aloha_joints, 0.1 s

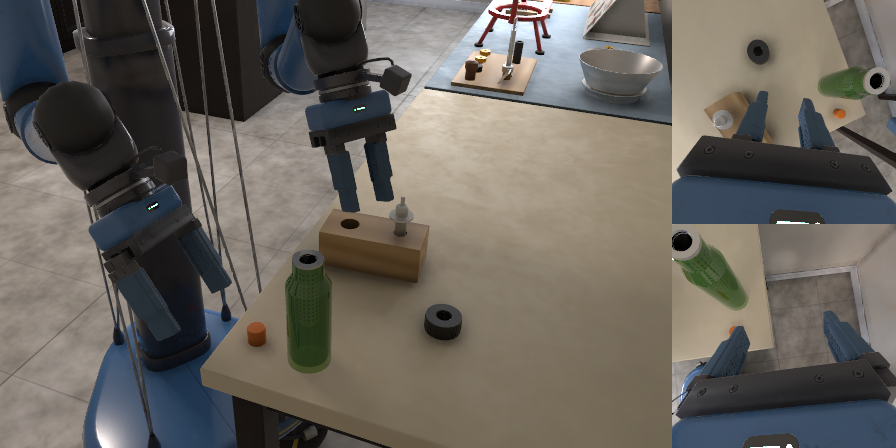R joints 4 6 110 16 -82 142, 578 -189 985, 55 23 -80, 55 -82 14, 94. L joints -22 17 108 -8 -102 -164, 564 55 1030, 41 -1 -91, -5 -100 -1, 40. Torso joints 753. Base. Camera 1102 -377 1427, -69 49 -54, 57 82 2
[-0.383, 0.298, 1.887, -0.145, -1.779, -2.866, 0.43, 0.069, 0.099, 1.918, 0.278, -1.431, 2.478, 1.00, 0.753, 0.000, 0.000, 0.000]

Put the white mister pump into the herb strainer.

[-0.305, 0.222, 1.967, -0.148, -1.798, -2.860, 0.43, 0.068, 0.099, 1.918, 0.276, -1.430, 2.479, 1.00, 0.753, 0.000, 0.000, 0.000]
